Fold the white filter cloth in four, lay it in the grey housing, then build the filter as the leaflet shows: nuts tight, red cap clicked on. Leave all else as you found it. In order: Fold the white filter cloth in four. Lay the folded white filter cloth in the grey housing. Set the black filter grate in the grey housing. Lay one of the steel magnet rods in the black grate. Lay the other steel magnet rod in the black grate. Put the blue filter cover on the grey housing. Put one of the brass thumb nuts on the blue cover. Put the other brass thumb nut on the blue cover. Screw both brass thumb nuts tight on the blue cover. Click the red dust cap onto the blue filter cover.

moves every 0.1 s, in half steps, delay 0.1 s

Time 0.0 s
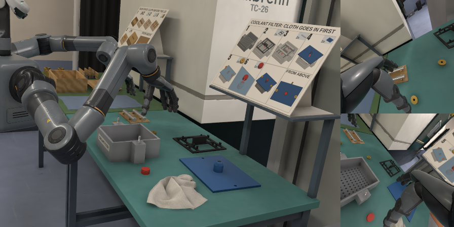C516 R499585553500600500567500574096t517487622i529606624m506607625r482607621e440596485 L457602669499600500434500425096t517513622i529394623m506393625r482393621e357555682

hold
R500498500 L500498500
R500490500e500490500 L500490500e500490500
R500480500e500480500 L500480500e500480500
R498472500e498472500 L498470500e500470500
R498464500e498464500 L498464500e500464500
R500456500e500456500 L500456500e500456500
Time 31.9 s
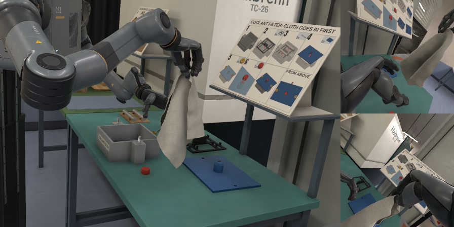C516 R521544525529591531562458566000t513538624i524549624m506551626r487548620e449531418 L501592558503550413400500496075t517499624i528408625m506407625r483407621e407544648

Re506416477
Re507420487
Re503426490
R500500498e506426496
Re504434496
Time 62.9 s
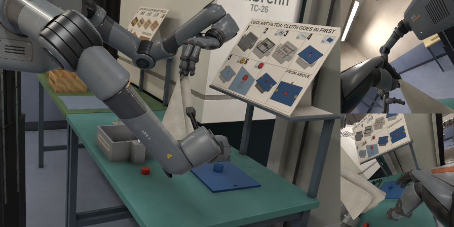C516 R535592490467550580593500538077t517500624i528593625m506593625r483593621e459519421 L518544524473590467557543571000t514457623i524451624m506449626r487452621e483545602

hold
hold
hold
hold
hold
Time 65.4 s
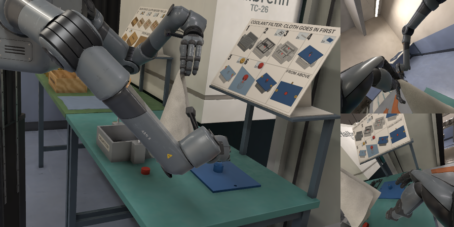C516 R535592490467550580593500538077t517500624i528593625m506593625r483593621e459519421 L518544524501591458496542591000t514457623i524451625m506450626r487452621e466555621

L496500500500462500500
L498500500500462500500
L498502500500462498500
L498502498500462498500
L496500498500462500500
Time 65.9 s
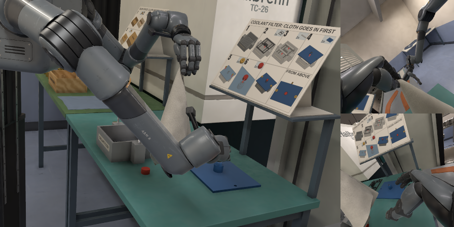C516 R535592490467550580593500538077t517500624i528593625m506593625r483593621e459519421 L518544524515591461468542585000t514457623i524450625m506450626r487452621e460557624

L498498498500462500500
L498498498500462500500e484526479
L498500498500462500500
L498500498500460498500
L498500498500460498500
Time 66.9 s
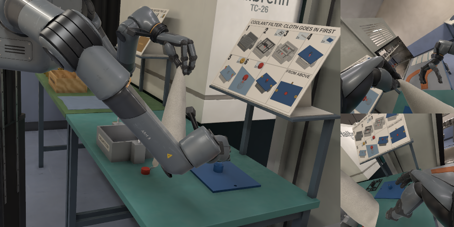C516 R535592490467550580593500538077t517500624i528593625m506593625r483593621e459519421 L518544524538590481419543540000t514457623i524450625m506450626r487452621e457567610

L498500496502464500500
L498500498502470500500
L500498498500478500500
L500500500500488500500
hold
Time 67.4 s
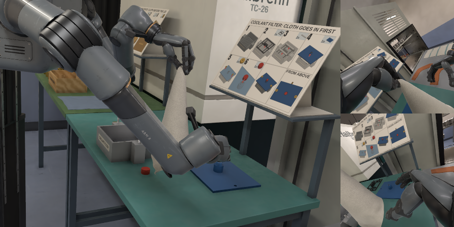C516 R535592490467550580593500538077t517500624i528593625m506593625r483593621e459519421 L518544524542590491412543520000t514457623i524450625m506450626r487452621e461568601

hold
hold
hold
hold
hold
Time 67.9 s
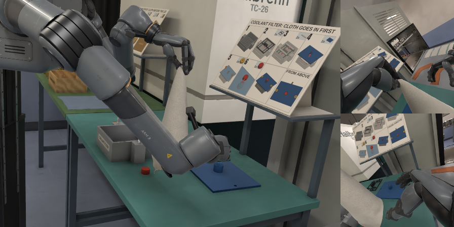C516 R535592490467550580593500538077t517500624i528593625m506593625r483593621e459519421 L518544524542590491412543520000t514457623i524450625m506450626r487452621e461568601

hold
hold
hold
hold
hold
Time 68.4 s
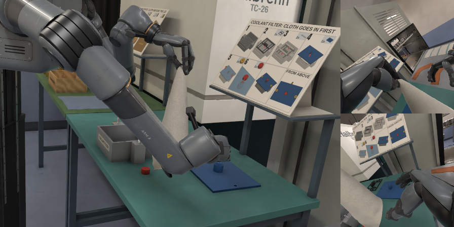C516 R535592490467550580593500538077t517500624i528593625m506593625r483593621e459519421 L518544524542590491412543520000t514457623i524450625m506450626r487452621e461568601

hold
hold
hold
hold
hold
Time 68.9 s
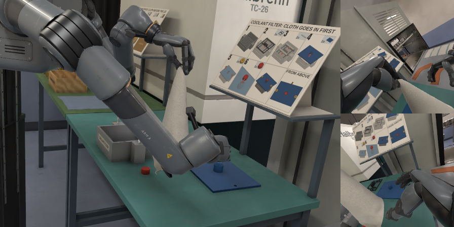C516 R535592490467550580593500538077t517500624i528593625m506593625r483593621e459519421 L518544524542590491412543520000t514457623i524450625m506450626r487452621e461568601

hold
hold
hold
hold
hold
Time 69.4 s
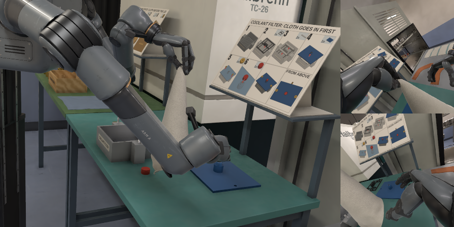C516 R535592490467550580593500538077t517500624i528593625m506593625r483593621e459519421 L518544524542590491412543520000t514457623i524450625m506450626r487452621e461568601

hold
hold
hold
hold
hold
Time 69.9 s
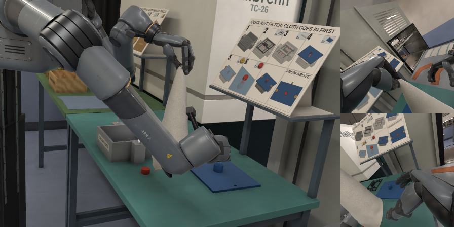C516 R535592490467550580593500538077t517500624i528593625m506593625r483593621e459519421 L518544524542590491412543520000t514457623i524450625m506450626r487452621e461568601

hold
hold
hold
hold
hold
hold
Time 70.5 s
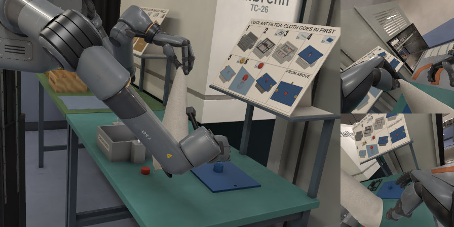C516 R535592490467550580593500538077t517500624i528593625m506593625r483593621e459519421 L518544524542590491412543520000t514457623i524450625m506450626r487452621e461568601

hold
hold
hold
hold
hold
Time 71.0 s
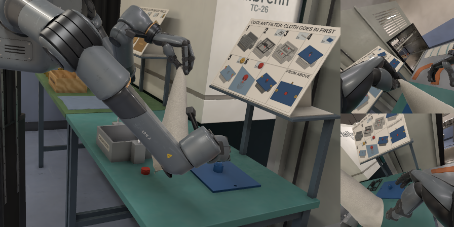C516 R535592490467550580593500538077t517500624i528593625m506593625r483593621e459519421 L518544524542590491412543520000t514457623i524450625m506450626r487452621e461568601

hold
hold
hold
R485518509500498502500t500505500i500496500m500495500r500496500
R467538519502496502500
R454554526504496502500i500496500r500496500
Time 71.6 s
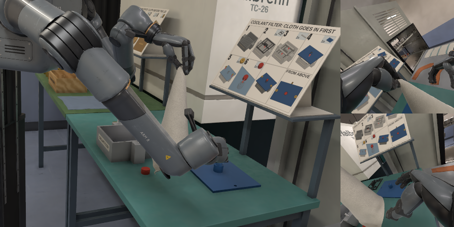C516 R532596492466549580592501539070t517504624i528590625m506590625r484590621e459521421 L518544524542590491412543520000t514457623i524450625m506450626r487452621e461568601

R450562528504496502500t500508500i500496500m500498500r500498500
R446566530504494502500t500501500i500499500
R444566531506494502500
R446564530506494502500
R448562530504494502500
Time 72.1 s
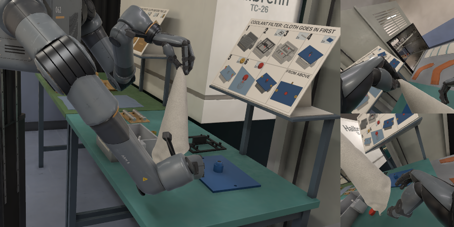C516 R517613500461544581590500544065t517506624i527588625m506588625r484589621e456533424 L518544524542590491412543520000t514457623i524450625m506450626r487452621e461568601

R458552524502496502500
R467538517502498502500
R483520509
hold
hold
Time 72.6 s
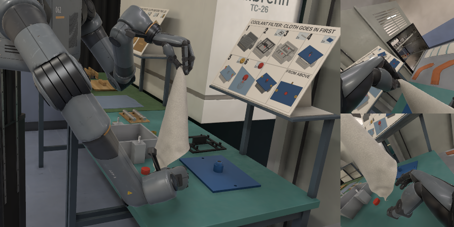C516 R510621504459542581589500545066t517506624i527588625m506588625r484589621e454540426 L518544524542590491412543520000t514457623i524450625m506450626r487452621e461568601

hold
hold
hold
R491502517t500504500i500496500m500496500r500496500
R484506531m500495500r500495500
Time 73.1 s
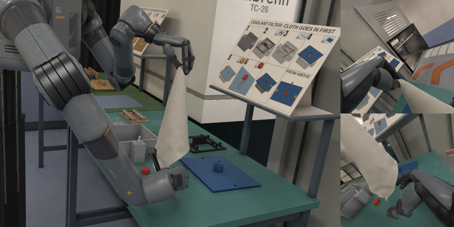C516 R510621505459543581589500545064t517506624i527587625m506587625r484588621e454540426 L518544524542590491412543520000t514457623i524450625m506450626r487452621e461568601

R479508540t500504500i500496500m500495500
R479506540t500504500i500495500m500495500r500495500
R481504540t500504500i500495500m500495500r500495500
R485506533t500504500i500495500m500495500r500495500
R489504519t500504500i500495500m500495500r500495500
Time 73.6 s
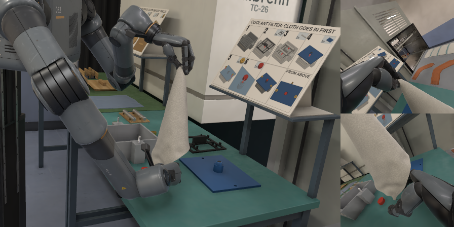C516 R505623515459542581589500545051t517512624i527580625m506579625r484580621e453542426 L518544524542590491412543520000t514457623i524450625m506450626r487452621e461568601

Rt500504500i500495500m500495500r500495500
Rt500504500i500495500m500495500r500495500
Rt500504500i499495500m500494500r500495500
Rt500504500i499494500m500494500r500494500
Rt500504500i499494500m500494500r500494500
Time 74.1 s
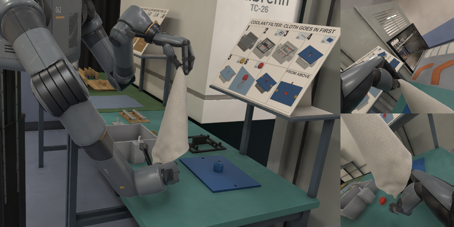C516 R504623516459543581589500545037t517518624i526573625m506571625r485573621e453543427 L518544524542590491412543520000t514457623i524450625m506450626r487452621e461568601

Rt500504500i499494500m500494500r501494500
Rt500505500i499494500m500494500r501494500
Rt500505500i499494500m500494500r501494500
Rt500505500i499494500m500494500r501494500
Rt500505500i499494500m500494500r501494500
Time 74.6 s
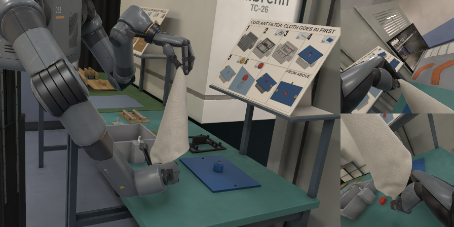C516 R504623516459543581589500545020t517525624i525562625m506561625r486562621e453543427 L518544524542590491412543520000t514457623i524450625m506450626r487452621e461568601

Rt500505500i499494500m500494500r501494500
Rt500506500i499493500m500494500r501494500
Rt500506500i499493500m500494500r501494500
Rt500506499i499493499m500494499r501494499
Rt500506499i499493498m500494499r501494499
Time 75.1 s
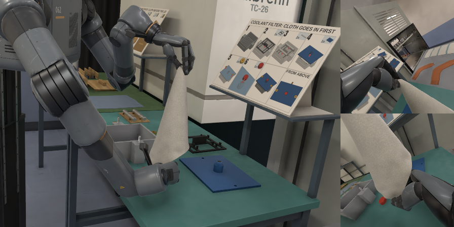C516 R504623516459543581589500545004t517533624i524553626m506552625r487554621e453543427 L518544524542590491412543520000t514457623i524450625m506450626r487452621e461568601

Rt500505500r500495500
hold
Rt500505500
Rt500507500
Rt501508498m500498499
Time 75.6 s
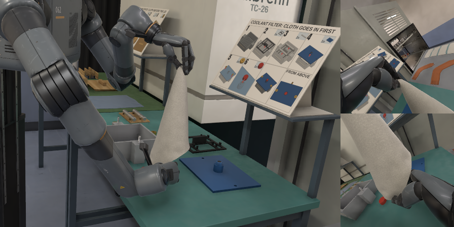C516 R504623516459543581589500545000t516536625i524551625m506549625r487548621e453543427 L518544524542590491412543520000t514457623i524450625m506450626r487452621e461568601

Rt503521492i499488496m500493497
Rt505533484i498480491m500489494
Rt505536481i498478489m500489493
Rm500490494
Rt506533483
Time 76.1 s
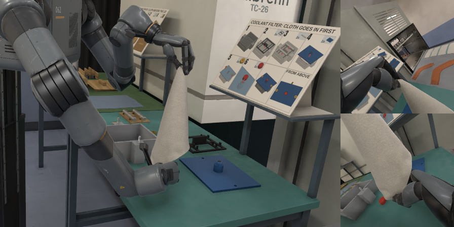C516 R504623516459543581589500545000t516541623i524550625m506546624r487548621e453543427 L518544524542590491412543520000t514457623i524450625m506450626r487452621e461568601

Ri498479490
hold
hold
Rt506533483
hold
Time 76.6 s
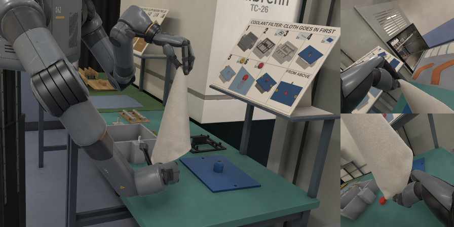C516 R504623516459543581589500545000t516541623i524549625m506546624r487548621e453543427 L518544524542590491412543520000t514457623i524450625m506450626r487452621e461568601

hold
hold
hold
hold
hold
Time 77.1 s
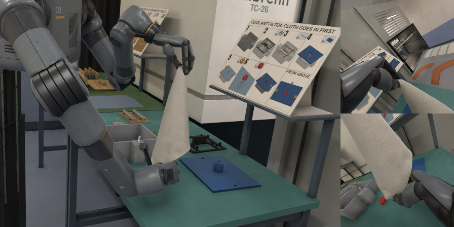C516 R504623516459543581589500545000t516541623i524549625m506546624r487548621e453543427 L518544524542590491412543520000t514457623i524450625m506450626r487452621e461568601

hold
hold
R502500498502498502500t506532484i498480490m500492495
R506500496504496504500t503517492i500495497m500503499r499509501
R509500493506494504500t502492499i501514501m500521502r498522501
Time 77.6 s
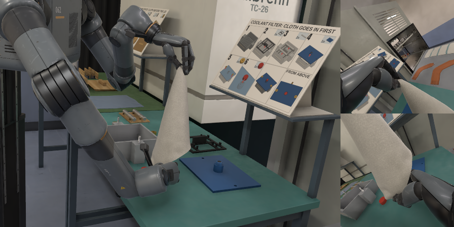C516 R505623515457541581588500547000t516541623i524550625m506547624r487550621e454543428 L518544524542590491412543520000t514457623i524450625m506450626r487452621e461568601

R509502491508492505500t501476501i502525500m500528502r497529500
R511502489508492505500t501470502i502526500m500528501
R513502487509490507500t500478501i502518499r499511499
R513500487511490507500t500492500i501507499r500504499
R513502487511490507500m500501500
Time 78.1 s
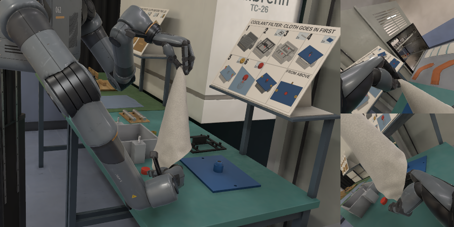C516 R507623512449531580584501554049t517514624i526579625m506579625r485579621e458546435 L518544524542590491412543520000t514457623i524450625m506450626r487452621e461568601

R513502487511490507500
R513502489509490507500
R513502489509492507500
R511500489508492505500
R509502489508492505500
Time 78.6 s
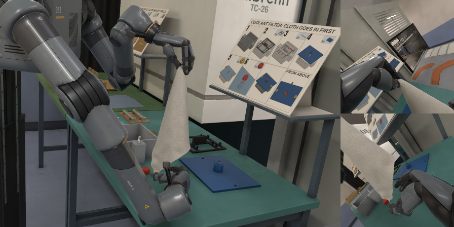C516 R510623509440521577579501561048t517514624i526579624m506579625r485579621e461552446 L518544524542590491412543520000t514457623i524450625m506450626r487452621e461568601

R509502493506494505500
R505504494504496504500e491536559 L500500500
R504500496504496502500
R502494502
hold
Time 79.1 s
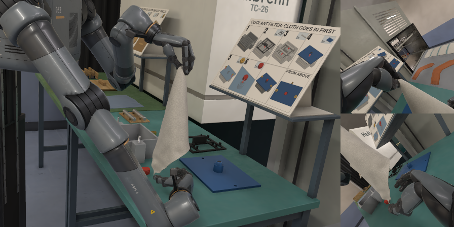C516 R512623508437516576577500564048t517514624i526579624m506579625r485579621e458561461 L518544524542590491412543520000t514457623i524450625m506450626r487452621e461568601

hold
hold
hold
hold
hold
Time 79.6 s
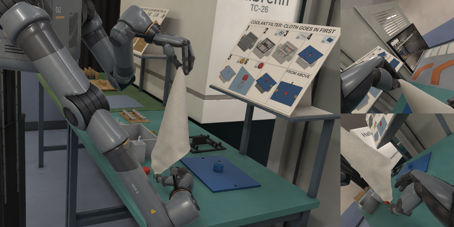C516 R512623508437515576577500564048t517514624i526579624m506579625r485579621e458561461 L518544524542590491412543520000t514457623i524450625m506450626r487452621e461568601

hold
hold
hold
hold
hold
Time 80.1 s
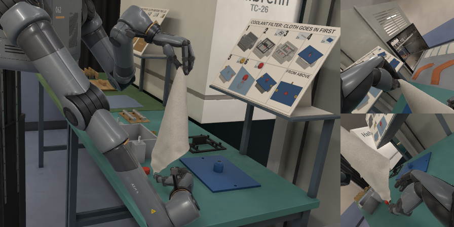C516 R512623508437515576577500564048t517514624i526579624m506579625r485579621e458561461 L518544524542590491412543520000t514457623i524450625m506450626r487452621e461568601

hold
hold
hold
hold
hold
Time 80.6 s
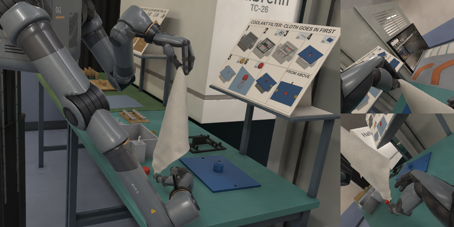C516 R512623508437516576577500564048t517514624i526579624m506579625r485579621e458561460 L518544524542590491412543520000t514457623i524450625m506450626r487452621e461568601

hold
hold
hold
hold
hold
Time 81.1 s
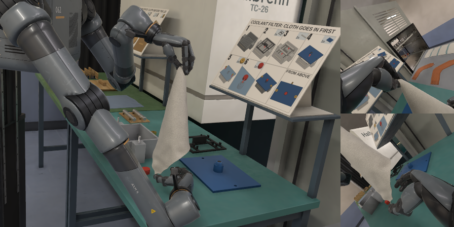C516 R512623508437516576577500564048t517514624i526579624m506579625r485579621e458561460 L518544524542590491412543520000t514457623i524450625m506450626r487452621e461568601

hold
hold
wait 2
R486508505500500504500t500505500i500496501m500496500r500496500e498496474
R481502516500500502500t500506500i500495501m500495500r500495500e496488448
R484490519i500495500m500495500r500495500e495484442
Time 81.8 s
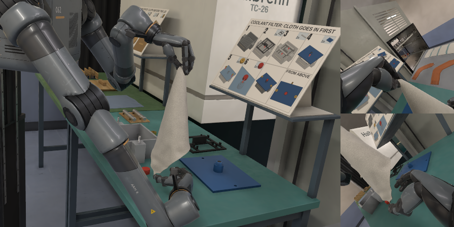C516 R510624509436514576577501564044t517517624i526577625m506577625r485577621e458560455 L518544524542590491412543520000t514457623i524450625m506450626r487452621e461568601

R482488520500500496500t500505500i499493500m500495500r500495500
R472494524t500504500i499493500m500495500r500495500
R472496524t500504500m500495500r500495500
R483498515t500505500i499493500m500495500r500495500
Rt500505500i499493500m500495500r500495500
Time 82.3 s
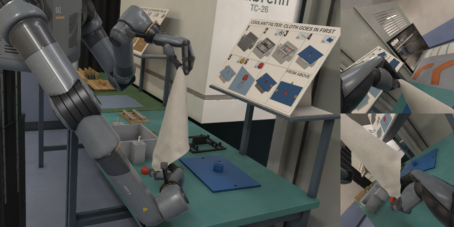C516 R504622514436516576577500564029t517523624i525568625m506569625r485569621e456556445 L518544524542590491412543520000t514457623i524450625m506450626r487452621e461568601

Rt500505500i499493500m500495500r500495500
Rt500505500i499493500m500495500r500495500
Rt500505500i499493500m500495500r500495500
Rt500505500i499493500m500494500r500495500
Rt500506500i499493499m500494500r500495500
